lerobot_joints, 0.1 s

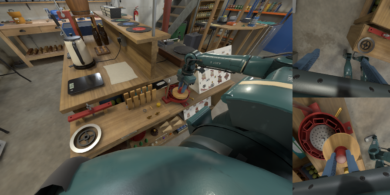R joints 103 92 -114 101 -92 80 -66, 353 -509 134, 0 1 -100, -97 26 0, 25. L joints 132 49 -115 80 -65 103 -152, 482 332 409, 0 0 -100, 0 -100 0, 110. Torso joints 367. Base. Head -35 46. Camera 95 -46 556, 56 -40 -72, -58 -82 0
{"right_j1.pos": 103.5, "right_j2.pos": 92.0, "right_j3.pos": -114.0, "right_j4.pos": 101.2, "right_j5.pos": -92.1, "right_j6.pos": 79.7, "right_j7.pos": -65.7, "right_grip.pos": 23, "left_j1.pos": 132.3, "left_j2.pos": 49.1, "left_j3.pos": -115.1, "left_j4.pos": 79.9, "left_j5.pos": -65.2, "left_j6.pos": 102.7, "left_j7.pos": -152.3, "left_grip.pos": 100, "t1.pos": 367.4, "forward.pos": 0.0, "left.pos": 0.0, "turn_left.pos": 0.0, "pan.pos": -35.2, "tilt.pos": 46.3}

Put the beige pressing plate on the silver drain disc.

{"right_j1.pos": 100.3, "right_j2.pos": 85.8, "right_j3.pos": -115.0, "right_j4.pos": 88.0, "right_j5.pos": -88.7, "right_j6.pos": 75.2, "right_j7.pos": -72.3, "right_grip.pos": 1, "left_j1.pos": 132.2, "left_j2.pos": 49.1, "left_j3.pos": -115.1, "left_j4.pos": 79.9, "left_j5.pos": -65.2, "left_j6.pos": 102.7, "left_j7.pos": -152.4, "left_grip.pos": 100, "t1.pos": 367.4, "forward.pos": -0.3, "left.pos": -0.2, "turn_left.pos": 0.0, "pan.pos": -35.2, "tilt.pos": 46.3}
